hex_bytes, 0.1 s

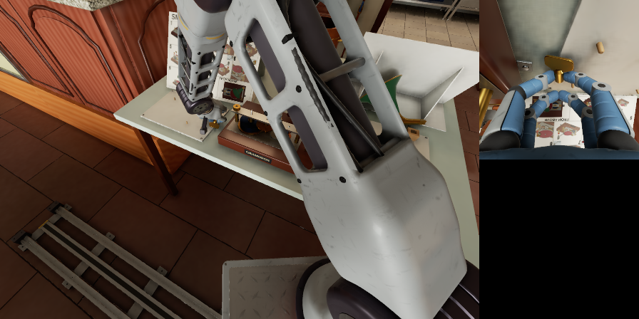R -92 529 622, 12 79 61, -98 0 19, 9, tips 19 -12 147, 18 13 146, -18 5 146, -18 -7 146. Base. Head -3 53. Camera 554, 0 79 61, 100 0 0

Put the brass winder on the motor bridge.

800800800800800800FFF800800800800800800800800800800800800800800800800800
